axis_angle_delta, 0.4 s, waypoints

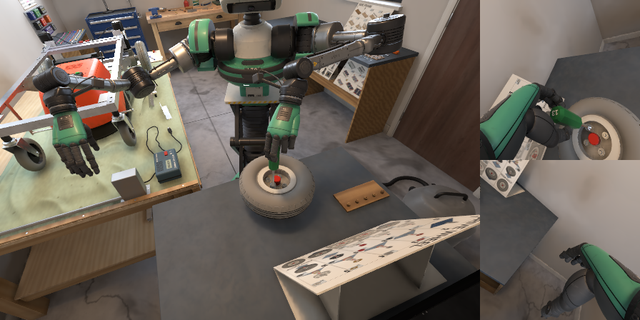R 584 -436 281, 0 0 -100, 89 46 0, 95, tips 15 -8 124, 21 102 126, 4 102 125, -12 103 122, -27 100 104. L 529 81 259, 1 -1 -100, -94 34 -1, 33, tips 15 -23 124, 24 -71 125, 6 -71 125, -10 -40 66, -21 -39 60. Base. Camera 1016 49 690, -72 -11 -69, -8 99 -7

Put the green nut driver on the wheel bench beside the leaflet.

right position: 0.0 0.0 0.0; gripper: 9.5; thumb: 0.0 -0.1 0.0; index: 0.0 0.1 -0.1; middle: 0.0 0.0 0.0; little: 0.0 0.1 -0.1
left position: 0.0 0.0 0.0; rotation: 0.44 0.81 -0.38 0.1; gripper: 2.5; thumb: 0.0 -0.2 0.0; index: 0.0 0.2 0.0; middle: 0.0 0.8 0.0; little: 0.0 0.0 0.0
base: 0.0 0.0 0.0
